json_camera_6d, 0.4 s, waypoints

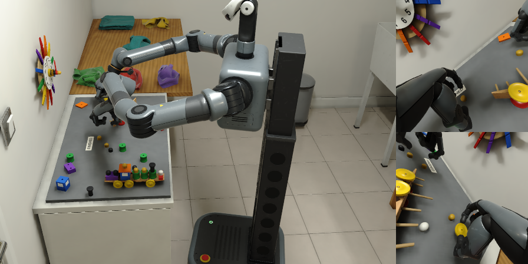R -434 -151 2053, -3 83 56, -82 31 -49, 15, tips 17 23 108, 26 67 109, 6 44 71, -13 41 63. L -389 -29 1824, 1 81 59, 100 -3 2, 26, tips 17 -17 108, 27 -75 109, 6 -44 74, -13 -40 66. Base. Camera 1073, 3 -83 -55
{"right": {"position": [-0.434, -0.151, 2.053], "rotation": [0.577, 0.475, -0.664, -0.816, 0.305, -0.491], "gripper": 0.015, "thumb": [0.017, 0.023, 0.108], "index": [0.026, 0.067, 0.109], "middle": [0.006, 0.044, 0.071], "ring": [-0.013, 0.041, 0.063]}, "left": {"position": [-0.389, -0.029, 1.824], "rotation": [-0.028, -0.586, 0.810, 1.000, -0.025, 0.016], "gripper": 0.026, "thumb": [0.017, -0.017, 0.108], "index": [0.027, -0.075, 0.109], "middle": [0.006, -0.044, 0.074], "ring": [-0.013, -0.040, 0.066]}, "base": [0.000, 0.000, 0.000]}

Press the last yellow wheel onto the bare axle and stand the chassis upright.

{"right": {"position": [-0.365, -0.163, 2.021], "rotation": [0.776, 0.370, -0.511, -0.630, 0.420, -0.654], "gripper": 0.001, "thumb": [0.018, 0.031, 0.106], "index": [0.025, 0.059, 0.107], "middle": [0.006, 0.044, 0.067], "ring": [-0.013, 0.041, 0.058]}, "left": {"position": [-0.425, 0.023, 1.757], "rotation": [-0.312, -0.545, 0.778, 0.950, -0.178, 0.257], "gripper": 0.027, "thumb": [0.017, -0.017, 0.108], "index": [0.027, -0.075, 0.109], "middle": [0.006, -0.043, 0.074], "ring": [-0.013, -0.040, 0.066]}, "base": [0.000, 0.000, 0.000]}
